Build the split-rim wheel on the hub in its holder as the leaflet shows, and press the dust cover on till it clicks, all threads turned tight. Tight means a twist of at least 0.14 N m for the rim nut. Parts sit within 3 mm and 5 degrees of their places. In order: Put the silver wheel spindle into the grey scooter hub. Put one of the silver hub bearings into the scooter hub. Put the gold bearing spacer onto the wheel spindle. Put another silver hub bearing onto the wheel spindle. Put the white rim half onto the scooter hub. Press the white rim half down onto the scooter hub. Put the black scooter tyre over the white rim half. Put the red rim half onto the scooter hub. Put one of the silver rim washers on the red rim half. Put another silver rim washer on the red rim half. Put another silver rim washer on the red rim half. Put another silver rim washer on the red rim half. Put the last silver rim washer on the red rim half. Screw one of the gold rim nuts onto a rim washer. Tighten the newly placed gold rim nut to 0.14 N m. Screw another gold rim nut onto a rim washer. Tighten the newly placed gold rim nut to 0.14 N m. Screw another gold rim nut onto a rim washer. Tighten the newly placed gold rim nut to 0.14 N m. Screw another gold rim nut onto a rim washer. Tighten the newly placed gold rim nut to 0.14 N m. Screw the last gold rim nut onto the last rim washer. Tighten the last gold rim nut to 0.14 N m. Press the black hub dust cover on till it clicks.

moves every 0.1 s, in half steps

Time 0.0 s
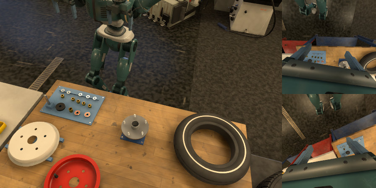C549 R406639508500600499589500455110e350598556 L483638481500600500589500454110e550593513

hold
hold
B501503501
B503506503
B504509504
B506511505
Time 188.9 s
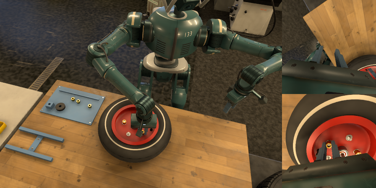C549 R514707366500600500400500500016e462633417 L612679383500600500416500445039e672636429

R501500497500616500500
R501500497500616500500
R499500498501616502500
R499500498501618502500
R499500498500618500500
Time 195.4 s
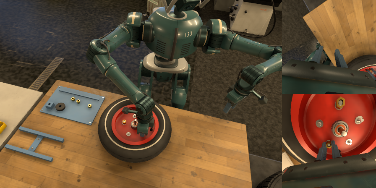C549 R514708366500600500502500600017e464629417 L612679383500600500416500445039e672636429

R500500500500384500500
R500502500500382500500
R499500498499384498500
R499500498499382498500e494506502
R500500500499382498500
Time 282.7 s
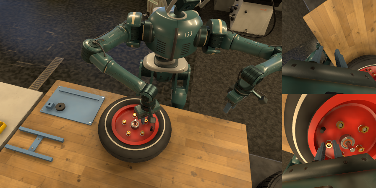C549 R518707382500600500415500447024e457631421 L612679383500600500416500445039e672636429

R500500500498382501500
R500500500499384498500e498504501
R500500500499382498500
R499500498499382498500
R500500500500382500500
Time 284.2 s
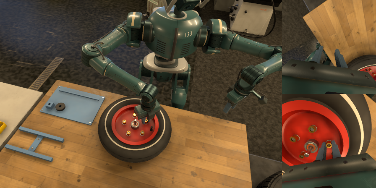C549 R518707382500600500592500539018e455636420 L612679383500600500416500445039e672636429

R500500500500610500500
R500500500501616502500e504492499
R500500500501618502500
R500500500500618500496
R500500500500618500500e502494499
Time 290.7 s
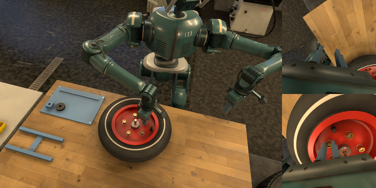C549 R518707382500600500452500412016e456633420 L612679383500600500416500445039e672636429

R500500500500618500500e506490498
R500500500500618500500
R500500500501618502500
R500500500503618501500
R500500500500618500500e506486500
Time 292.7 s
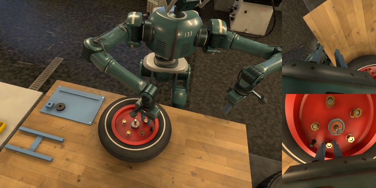C549 R518707382500600500420500560024e457630420 L612679383500600500416500445039e672636429

R500502500500382500500
R500502500500382500500
R500500500499382498500e498504501
R500500500499382498500
R500498500500382500500
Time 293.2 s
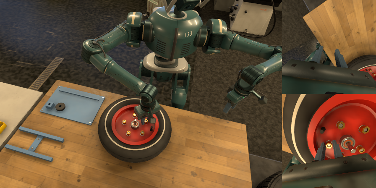C549 R518708382500600500415500447024e457632420 L612679383500600500416500445039e672636429

R500500500500382500500
R500500500499382498500
R500500500499384498500e498502501
R498500501500384500500
R500500500500384500500
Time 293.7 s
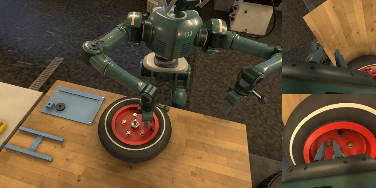C549 R518708382500600500507500400024e456634420 L612679383500600500416500445039e672636429

R500500500499382498500
R500500500499382498500
R500500500500384500500e500500500
R500500500500382500500
R500500500500380500500
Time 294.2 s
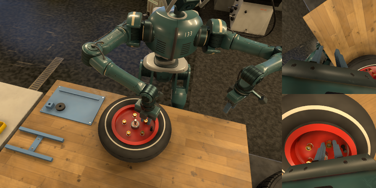C549 R518708382500600500592500461024e456635420 L612679383500600500416500445039e672636429

R500500500499384498500
R500500500499384498500e500502500
R500500500500398500476
R500500500500480500500
R500500500500564500500
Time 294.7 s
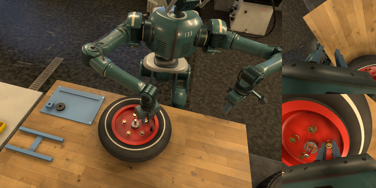C549 R518708382500600500592500539017e455637421 L612679383500600500416500445039e672636429

R500500500501606502500
R500500500501614502500e504492499
R500500500500614500500
R500500500500612500500
R500500500501614502500
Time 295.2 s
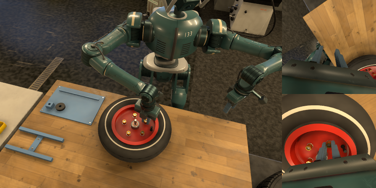C549 R518708382500600500582500442016e456636421 L612679383500600500416500445039e672636429

R500500500501614502500e504492499
R500500500501614502500
R500500500501614502500
R500500500501616502500e506490498
R500500500501612502500
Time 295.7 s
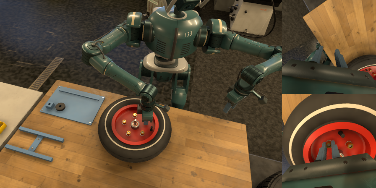C549 R518708382500600500489500401016e456634420 L612679383500600500416500445039e672636429

R500500500501614502500
R500500500500614500500
R500500500502614499500e506492498
R500500500503612501500
R500500500501614502500
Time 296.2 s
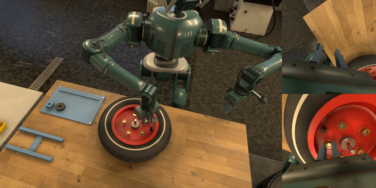C549 R518708382500600500408500460016e457632420 L612679383500600500416500445039e672636429

R500500500500612500500
R500500500500614500500e504486501
R500502500501606502500
R500500500501566502500
R500500500500524500500
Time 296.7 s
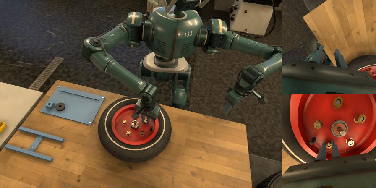C549 R518708382500600500412500548016e458629420 L612679383500600500416500445039e672636429

hold
hold
R500500500500502500510
hold
hold
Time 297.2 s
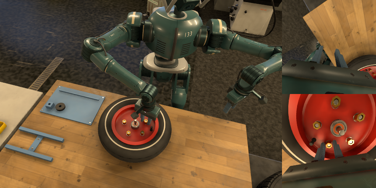C549 R518708382500600500413500550026e458629420 L612679383500600500416500445039e672636429

hold
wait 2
R496474499
R488446502
R469434509500504500500
R448438514502512499532
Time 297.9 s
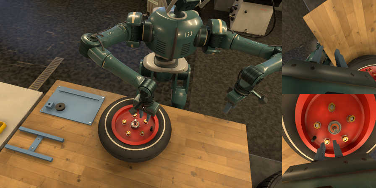C549 R515698382500600499414500551026e454625424 L613679383500600500416500445039e672636429

R426454518502522499500
R408468522500532500500
R395484527500536500500
R387494530501536502500e430506578
R379500531501536502500e435510585
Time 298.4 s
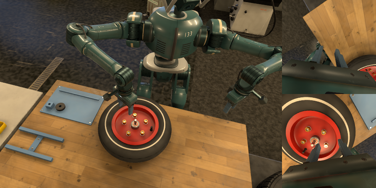C549 R493691388500600499429501571058e436624441 L612679383500600500416500445039e672636429

R379502531500536500500
R381502530502534499500
R381502530503534501500
R381508530501536502500
R379514531501538502500
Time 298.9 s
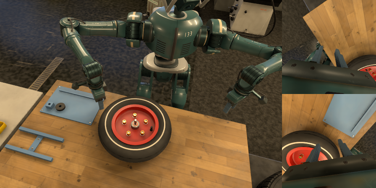C549 R457692397500600500459500591058e423632465 L612679383500600500416500445039e672636429

R379518531500536500500
R381522530500536500500
R382528527501536502500
R382534527501536502500
R385536529501536502500
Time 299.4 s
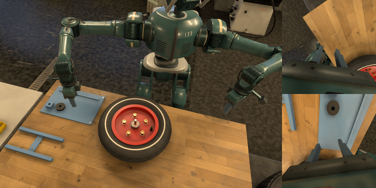C549 R424698405501600500492500600058e419640481 L612679383500600500416500445039e672636429

R391538528501534502500
R408540522501532502500
R426540518500528500500
R453534511498520501500
R476526504499512503500
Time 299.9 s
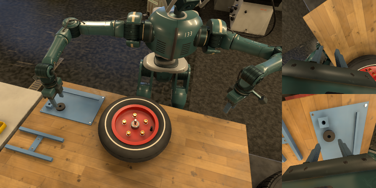C549 R402709411501600500520500598058e419643484 L612679383500600500416500445039e672636429

R492514501501506502500
hold
hold
R500500500
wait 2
R501522502500504500500
